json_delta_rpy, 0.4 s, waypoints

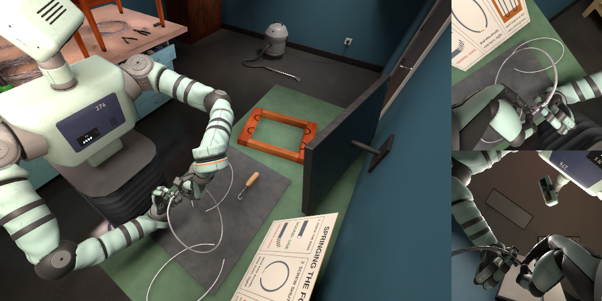R 431 -15 284, 79 20 57, -57 -8 82, 0, tips 15 32 90, 16 42 92, 6 37 54. L 423 11 274, -83 -21 -52, -52 -5 85, 0, tips 15 -32 91, 16 -42 92, 6 -38 52. Base. Camera 720 -182 834, -37 54 -76, 82 58 1

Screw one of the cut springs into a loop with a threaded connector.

{"right": {"position": {"x": -31.9, "y": 5.2, "z": 1.7}, "rotation": {"roll": -1.8, "pitch": -16.8, "yaw": 1.4}, "thumb": {"thumb_x": 3.0, "thumb_y": 12.0, "thumb_z": -7.0}, "index": {"index_x": 2.0, "index_y": -10.0, "index_z": -8.0}, "middle": {"middle_x": 0.0, "middle_y": 0.5, "middle_z": -0.6}}, "left": {"position": {"x": -29.8, "y": 5.6, "z": 0.8}, "rotation": {"roll": -1.0, "pitch": 1.8, "yaw": 1.3}, "thumb": {"thumb_x": 3.9, "thumb_y": -23.0, "thumb_z": -21.9}, "index": {"index_x": 4.0, "index_y": 17.4, "index_z": -13.7}, "middle": {"middle_x": 0.0, "middle_y": 0.0, "middle_z": 0.1}}, "base": {"forward": 0.1, "left": -0.2, "turn_left": 0.0}}
